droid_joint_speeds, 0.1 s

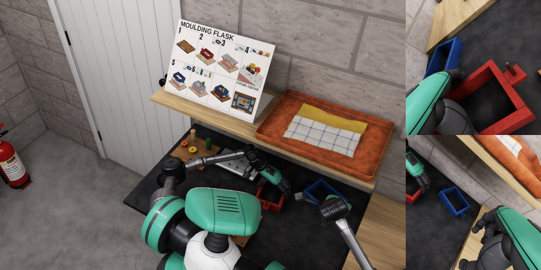R joints 104 68 -38 130 -87 106 -131, 403 -218 1085, 0 0 -100, 99 16 0, 32, tips 15 14 124, 15 79 125, 6 44 74, -10 40 66, -21 39 60. L joints 85 41 -69 91 94 -65 -33, 573 77 815, 1 0 -100, -25 97 0, 96, tips 15 9 123, 21 -116 117, 4 -116 119, -13 -116 116, -28 -110 97. Torso joints 144. Base. Camera -370 -382 2186, 53 47 -70, 63 -78 -4

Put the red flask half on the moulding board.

[0.00, -0.01, -0.01, -0.01, -0.01, 0.00, 0.00, 0.67, 0.000, 0.000, 0.000, 0.000, 0.000, 0.000, 0.000, 0.000, 0.000, 0.000, 0.000, 0.000, 0.000, 0.000, 0.000, 0.09, 0.01, 0.01, 0.54, -0.18, -0.04, 0.62, 0.02, 0.000, 0.000, 0.000, 0.000, 0.000, 0.000, 0.000, 0.000, 0.000, 0.000, 0.000, 0.000, 0.000, 0.000, 0.000, 0.000, 0.000, 0.000, 0.00]
